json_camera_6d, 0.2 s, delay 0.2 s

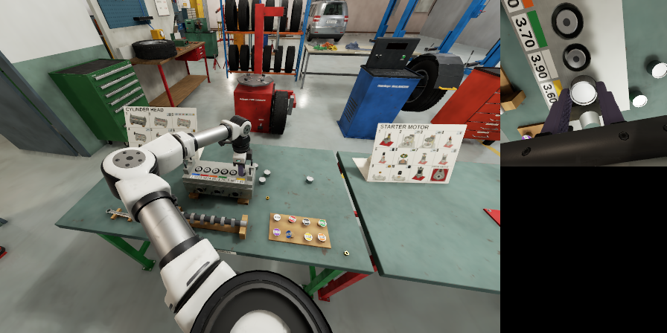R -37 16 755, 0 72 70, 14 -69 71, 34. Base. Camera 1477, 0 -72 -69
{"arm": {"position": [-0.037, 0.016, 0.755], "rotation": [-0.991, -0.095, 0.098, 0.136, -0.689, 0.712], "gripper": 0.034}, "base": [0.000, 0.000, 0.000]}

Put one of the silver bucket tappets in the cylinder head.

{"arm": {"position": [-0.037, 0.023, 0.762], "rotation": [-0.991, -0.096, 0.097, 0.137, -0.689, 0.712], "gripper": 0.050}, "base": [0.000, 0.000, 0.000]}
